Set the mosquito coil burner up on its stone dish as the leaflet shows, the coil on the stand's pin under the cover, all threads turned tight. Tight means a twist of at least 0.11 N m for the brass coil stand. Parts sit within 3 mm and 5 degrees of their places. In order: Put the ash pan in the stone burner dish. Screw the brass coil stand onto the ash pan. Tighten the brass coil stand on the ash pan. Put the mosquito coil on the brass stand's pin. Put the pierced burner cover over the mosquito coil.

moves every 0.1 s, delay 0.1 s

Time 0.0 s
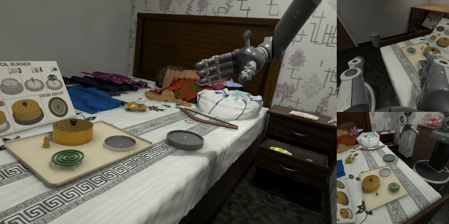C517 R549521432424538447446509584152t500408676i530590678m500590678r470590678e617418408

hold
B501500503
B503500511
B505500522
R499500499 B507500533
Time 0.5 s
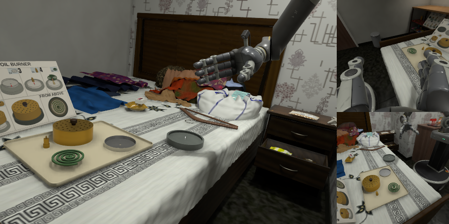C517 R546521430425538446444508583152t500408676i530590678m500590678r470590678e616418408

B509500543
B512501551
B514501559
R499500499 B515501565
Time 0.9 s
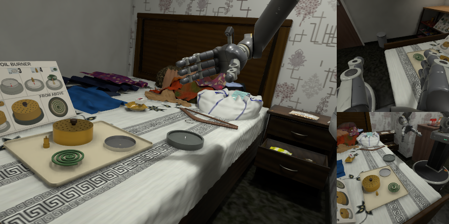C517 R531521418433538436433508574152t500408676i530590678m500590678r470590678e605418406

B516501570
B517501575
B518501577
B518501578
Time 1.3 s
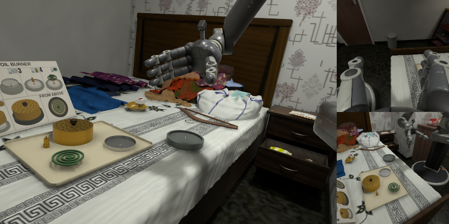C517 R510521395449538422419509557152t500408676i530590678m500590678r470590678e586418400

B518501577
R500500500 B517501574
B516501570
B515501565
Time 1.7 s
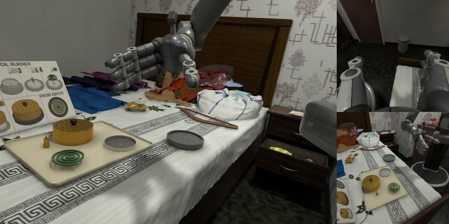C517 R493521364471538412407509534152t500408676i530590678m500590678r470590678e563418386

B514501558
B512501550
B509501541
B507500531
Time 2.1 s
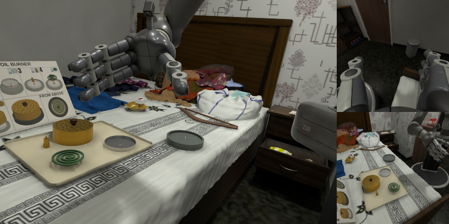C517 R487521345484538409403509521152t500408676i530590678m500590678r470590678e554418378

R500500501 B505500520
R500500502 B503500510
B502500498
B504500485
